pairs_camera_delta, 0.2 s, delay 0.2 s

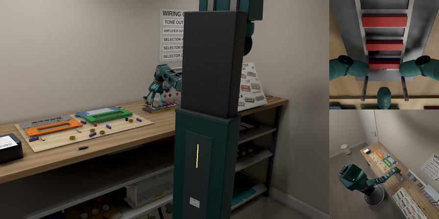R -80 -18 1668, -26 96 11, 14 15 -98, 38, tips 0 -31 137, 27 15 137, -18 10 132. Base. Camera 503, 2 -96 -29

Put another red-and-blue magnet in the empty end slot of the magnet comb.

position x=+0 y=+3 z=+1 grip=-1 thumb thumb_x=+0 thumb_y=-1 thumb_z=+1 index index_x=+1 index_y=+0 index_z=+0 middle middle_x=+0 middle_y=+1 middle_z=+0 | base forward=+0 left=+0 turn_left=+0.0
